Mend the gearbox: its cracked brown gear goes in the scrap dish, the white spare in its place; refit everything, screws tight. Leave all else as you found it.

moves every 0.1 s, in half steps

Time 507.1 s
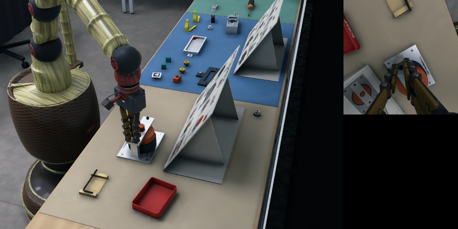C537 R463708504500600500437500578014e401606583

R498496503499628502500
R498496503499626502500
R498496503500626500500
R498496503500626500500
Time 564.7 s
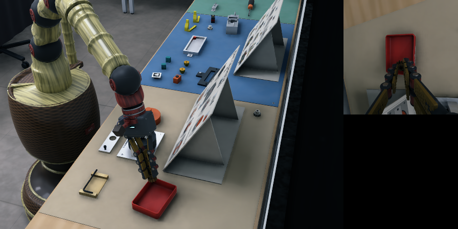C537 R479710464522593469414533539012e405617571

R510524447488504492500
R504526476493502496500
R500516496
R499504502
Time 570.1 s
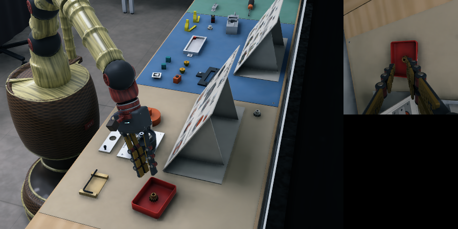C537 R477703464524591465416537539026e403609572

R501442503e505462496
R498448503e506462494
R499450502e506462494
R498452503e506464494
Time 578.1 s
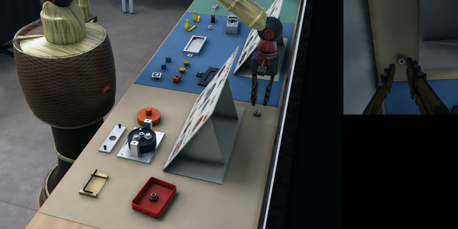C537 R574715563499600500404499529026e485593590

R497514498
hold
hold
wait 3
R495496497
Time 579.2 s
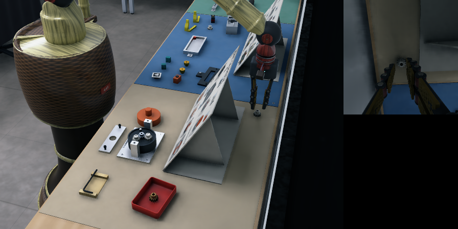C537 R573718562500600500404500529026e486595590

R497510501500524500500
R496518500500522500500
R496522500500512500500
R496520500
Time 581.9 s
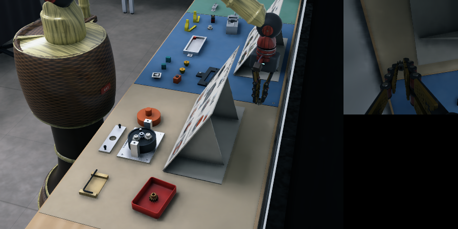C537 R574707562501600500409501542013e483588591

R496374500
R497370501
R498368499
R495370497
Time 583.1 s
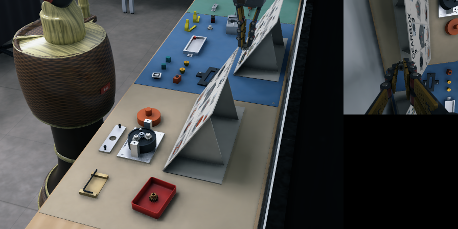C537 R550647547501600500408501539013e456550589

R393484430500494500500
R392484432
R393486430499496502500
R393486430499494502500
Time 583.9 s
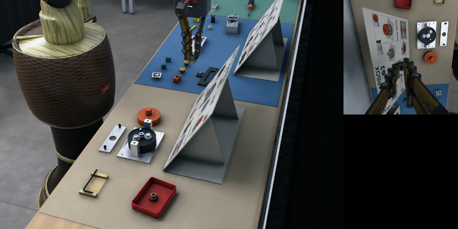C537 R507642519501600500405501532013e430537583

R416488446499496502500
R438492460499496502500
R456492472
R477496488
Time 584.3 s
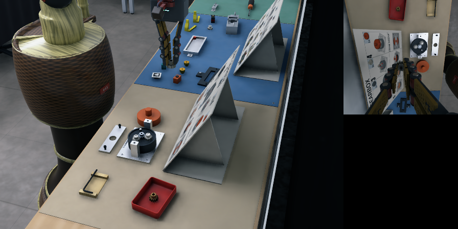C537 R494640510501600500404501530013e424535581

hold
hold
hold
R498496503
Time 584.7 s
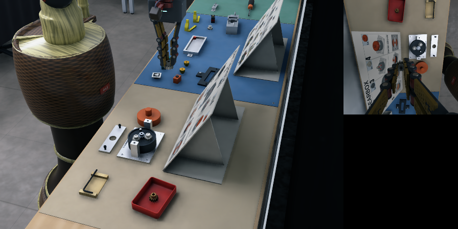C537 R493640509500600500404500530013e424535581

hold
R498496503
hold
R500498504
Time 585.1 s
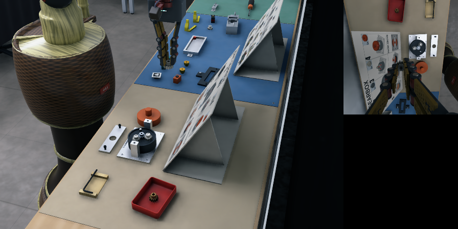C537 R493640510500600500404500530013e423535582

hold
hold
hold
B496500500
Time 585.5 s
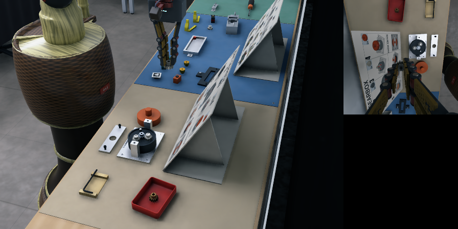C537 R493640510500600500404500530013e424535582

B484500500
B468500500
R488490507 B454500500
B447500500
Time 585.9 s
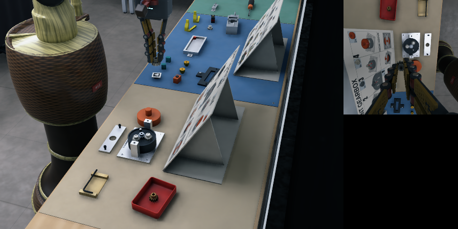C537 R480640517500600500404500530013e413534588

B447500500
B455500500
B469500500
hold
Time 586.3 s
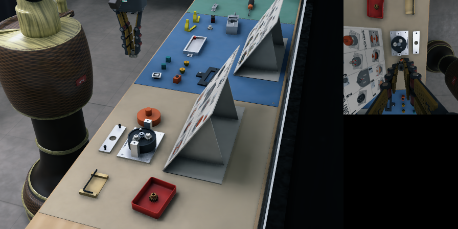C537 R466640525501600499404501530013e398535595

hold
hold
hold
hold
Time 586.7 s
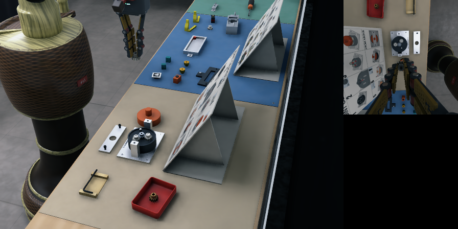C537 R467641524500600500404500530013e398535596

hold
hold
hold
R500498500
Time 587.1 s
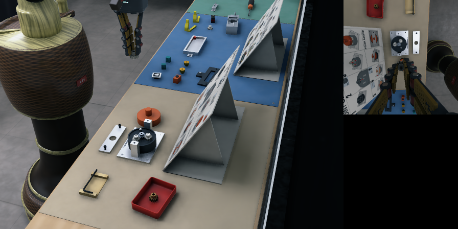C537 R467640524500600500404500530013e397535596

R499500502
R495504504e505512496
R495514504e506524494
R496526502e506536494
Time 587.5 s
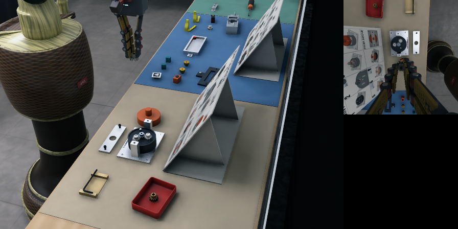C537 R466642525500600500404500530013e397536596

R500534500e509544494
R500542500e509548494
R499550502e509550494
R498548503e507550493
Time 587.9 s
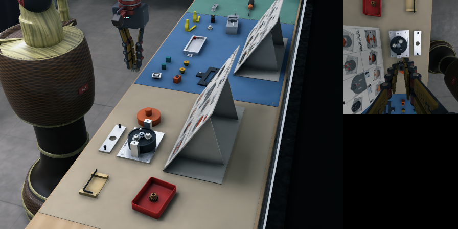C537 R466653524500600500404500530013e397545596

R498546503e507550493
R499540502e506548494
R499540502e506548494
R499538502e506548494
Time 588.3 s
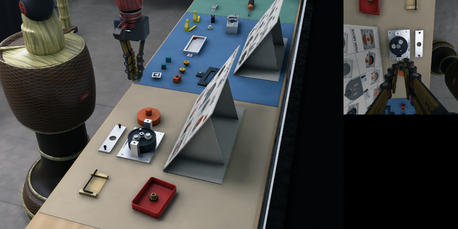C537 R466662525500600500404500530013e397554596

R499540502e506548494
R499538502e506548494
R497540501e506548494
R497540501e506548494
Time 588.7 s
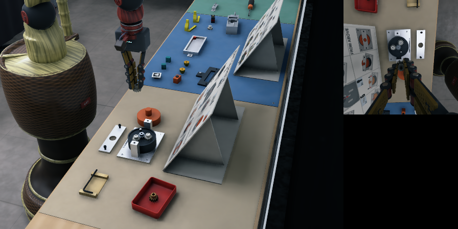C537 R466671524500600500404500530013e398563596

R498542503e506548494
R499540502e506548494
R499540502e506548494
R499538502e506546494
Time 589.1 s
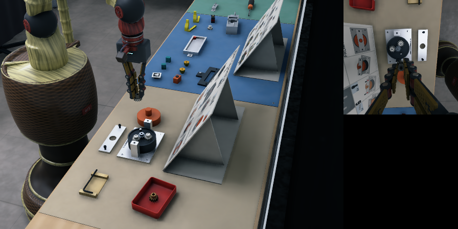C537 R466680524500600500404500530013e398572596

R498536503e505544496
R499538502e506544494
R497536501e506544494
R497538501e506544494
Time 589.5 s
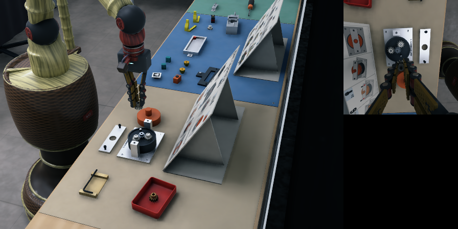C537 R466688524500600500404500530013e398580596

R499536502e505544496
R499536502e505544496
R499534502e505544496
R499536502e506544494
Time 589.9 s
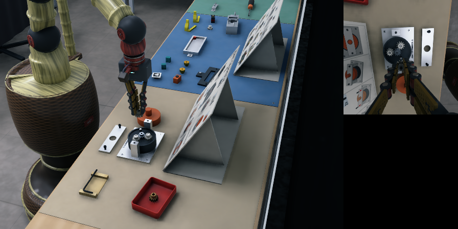C537 R466696524500600500404500530013e398589596

R499536502e506544494
R499536502e505544496
R499532502e504544498
R498524503e504540498
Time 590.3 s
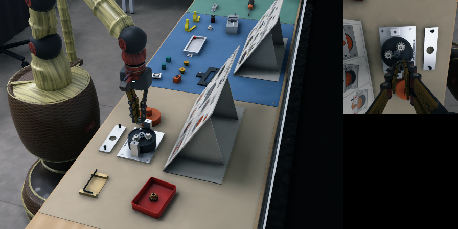C537 R466703525500600500404500530013e398597596

R499512502e504528498
hold
hold
hold
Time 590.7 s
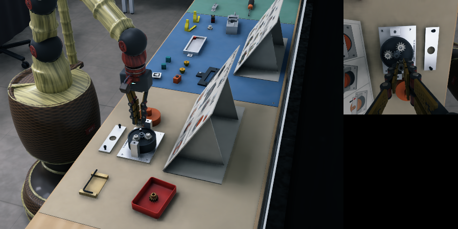C537 R466705525500600500404500530013e397600596

hold
hold
R497512501
R497522501
R497524501
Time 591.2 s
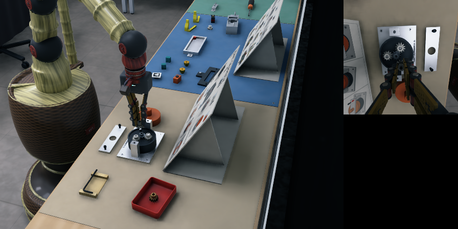C537 R466707524500600500404500530013e398600596

R499514502
R498510503
R498510503
R497518501
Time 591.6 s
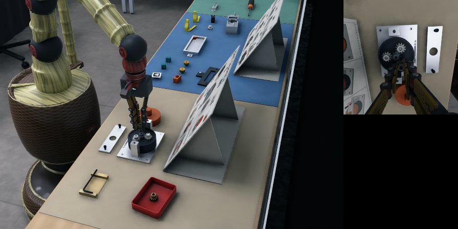C537 R466710525501600500404501530013e398601595

R497522501
R497516501
R497510501
R497504501
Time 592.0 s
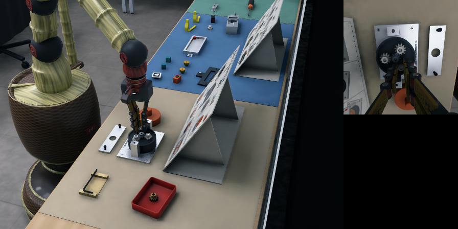C537 R466714525500600500404500530013e399602594

R497502501
hold
hold
R497502501500500500511
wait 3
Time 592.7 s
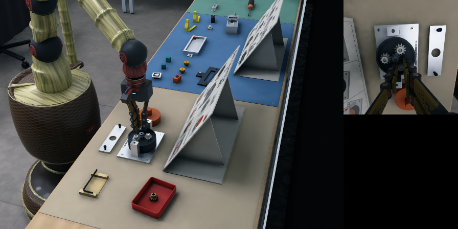C537 R466714525501600500404501530013e399602594

hold
hold
hold
hold
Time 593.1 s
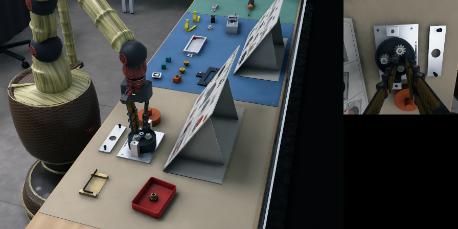C537 R466715525501600500404501530024e399602594

R499488502
R499474502
R500462504500496500516
R501460510500492500500
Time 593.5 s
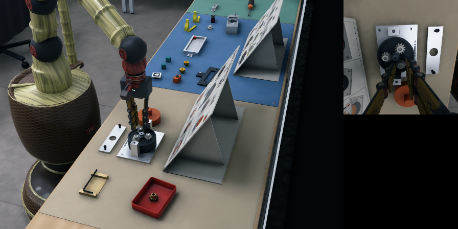C537 R466710525500600500404500528024e398601595

R505468532500476500500
R510482566500452500500
R514494592500432500500
R515498602500424500500
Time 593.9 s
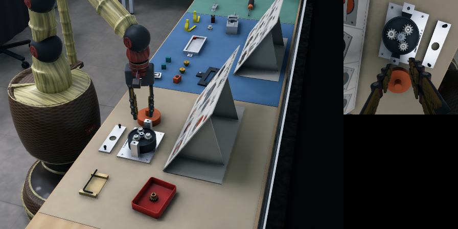C537 R469707539500600499400500492040e396598602

R515502595500428500500
R512510581502438501500
R507518559503450499500
R505522537503464499500
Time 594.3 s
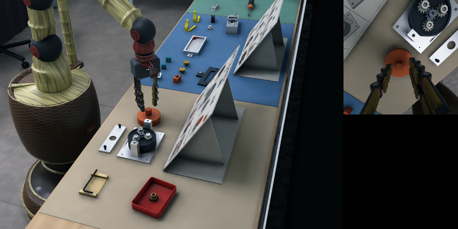C537 R471710553500600499411500455040e394596610

R500518519501478498500
R498508506501490498500
R496500502
hold
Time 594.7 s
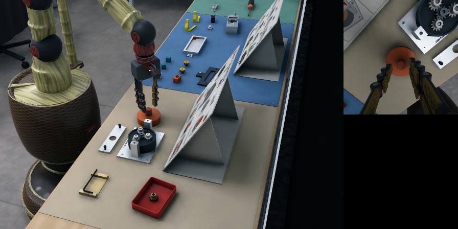C537 R472712555501600500416500446040e394596610

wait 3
R498498499
hold
R498498499
hold
hold
R496506500
R496516500
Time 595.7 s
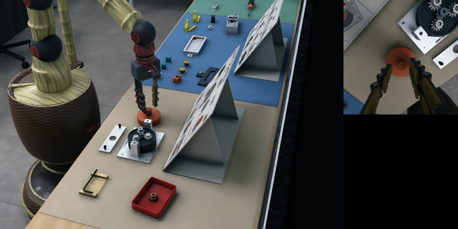C537 R472713555501600500416501446040e395596610

R496524500
R497526501
R497522501
R497516501500500500476
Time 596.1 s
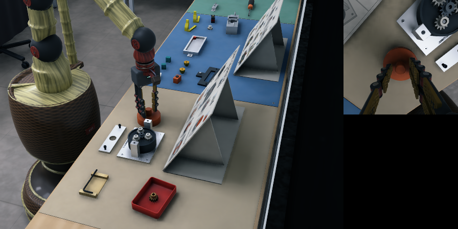C537 R471719555500600500416500446040e396597609

hold
hold
hold
hold
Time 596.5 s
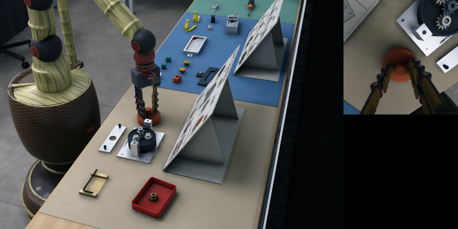C537 R471720555500600500416500446038e397598608

hold
hold
hold
hold
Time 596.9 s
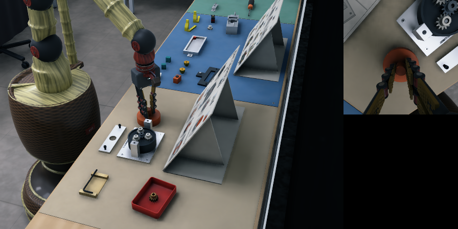C537 R471720555500600500416500446023e397598608

hold
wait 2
R497494501
R497488501
R500474500
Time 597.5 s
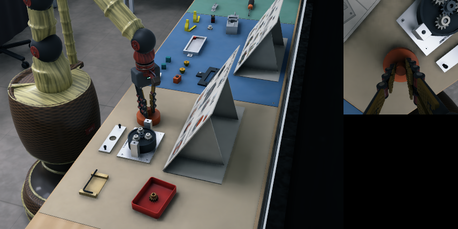C537 R471719555500600500416500446022e396597609

R499458497
R498434492
R495418478500504500500
R493422448500510500500
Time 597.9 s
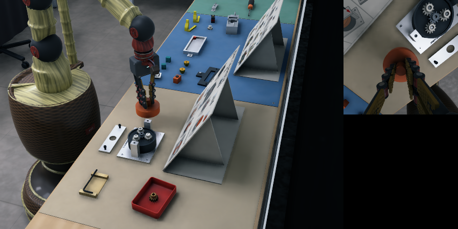C537 R471708553501600500415500447022e393595610

R490442417500514500500
R488468397502516501500
R489484388500516500500
R489496393499516502500
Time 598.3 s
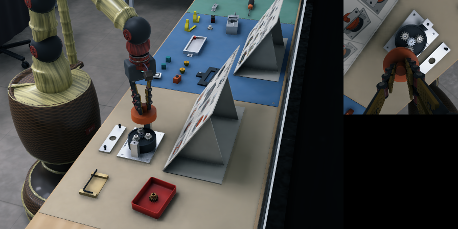C537 R469700531500600501409501457022e396597602

R489500402497516501500
R491516432497512501500
R492530464
R495534490498502499500
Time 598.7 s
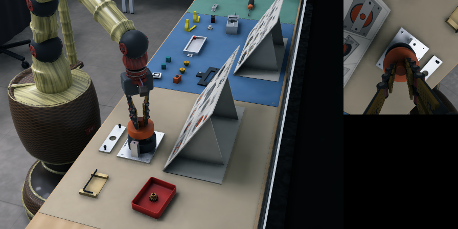C537 R467704519500600501407500464022e399602593

R498524499498502499500
hold
R501500503
hold
hold
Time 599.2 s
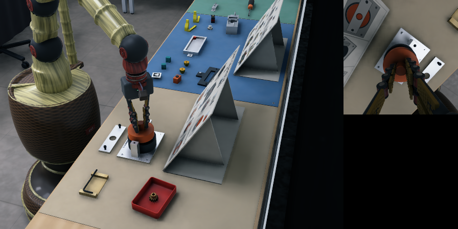C537 R467707519500600500406500465022e400603592

hold
hold
hold
R500496504
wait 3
R498498503495500497500
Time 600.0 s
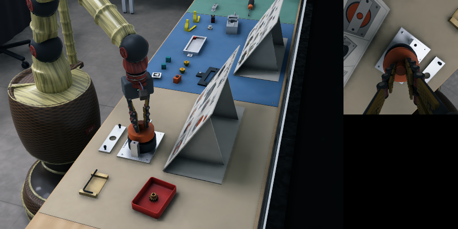C537 R468707519500600500407500465022e400603592

R495502504491500492500
R497502505
R499502502
R501504498
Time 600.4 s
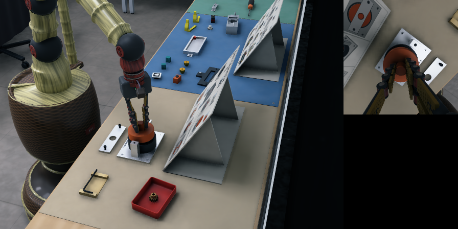C537 R467708519504600496407502464022e398601594

R500506500
R498500503498500499500
R496496502
R496496502
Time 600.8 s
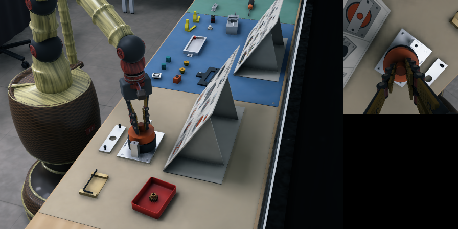C537 R467709519504600496407502464022e398601594

hold
R499500502503500502500
R499498502504500505500
R500500500506500506500
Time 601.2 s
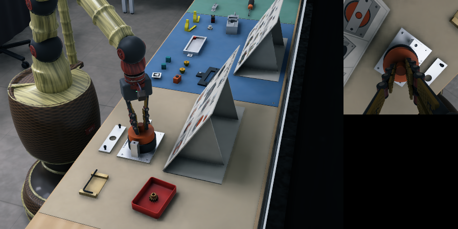C537 R467709519503600497407502464022e399602593

R500500500
R500502500503500502500
R500502500
hold
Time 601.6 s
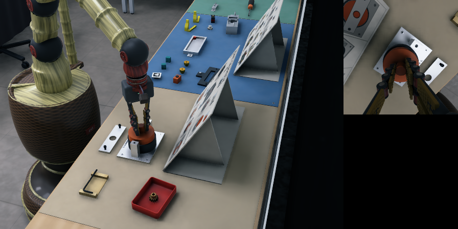C537 R468710519500600500407500464022e400603591

hold
hold
R499498502500500500513
hold
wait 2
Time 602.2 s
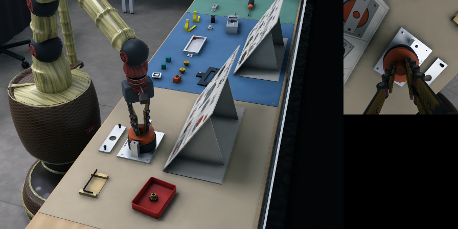C537 R468710519500600500407500464024e401603591

hold
hold
hold
hold
R499490502
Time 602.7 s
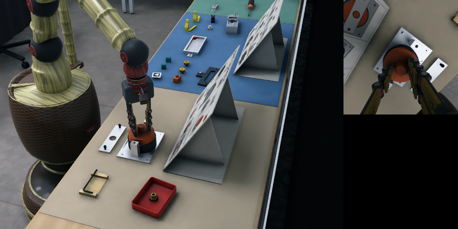C537 R468711519500600500407500464036e401604591

R499478502
R499466502
R499464502
R492466505500502500523
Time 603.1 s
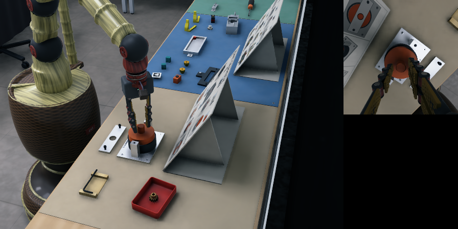C537 R468706519500600500407500465036e400602592

R481468507500508500500
R455474514500522500500
R420484524500538500500
R398506532500550500500
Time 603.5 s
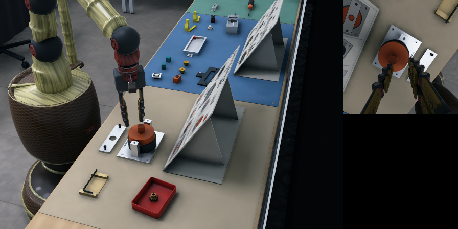C537 R459701521500600500402500479037e393598597

R394528534500556500500
R415554528501554503500
R449568517501548503500
R477568506501538503500
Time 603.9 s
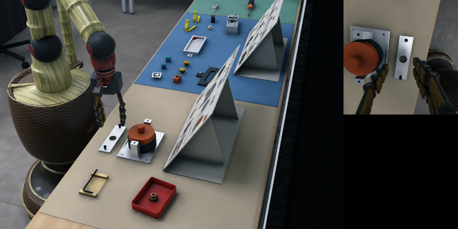C537 R442711527501600500401501516059e385595602

R491552503499528502500
R496528502499516502500
R498510503500506500500
hold
